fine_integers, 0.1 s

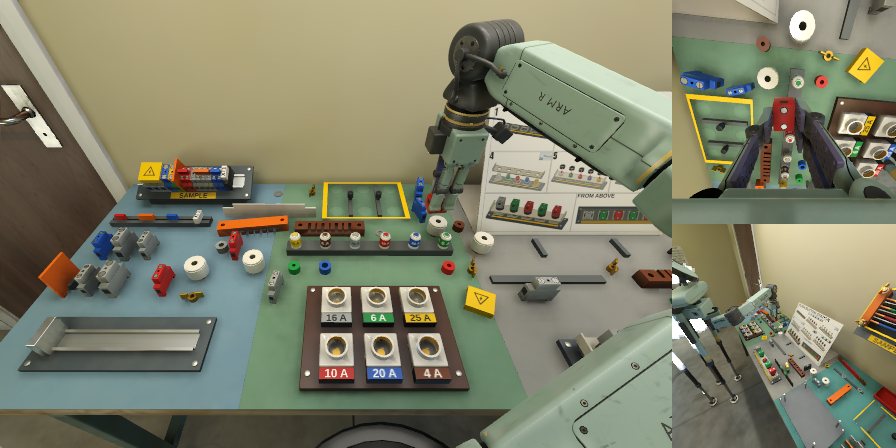R 722 18 133, 0 1 -100, -89 -45 -1, 25. Base. Camera 232 31 484, 67 27 -69, 38 -93 0
72167,1816,13335,-26725,16364,11,2482,0,0,0

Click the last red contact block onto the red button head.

70484,-4379,13835,-28470,13264,105,1548,-12,-4,0
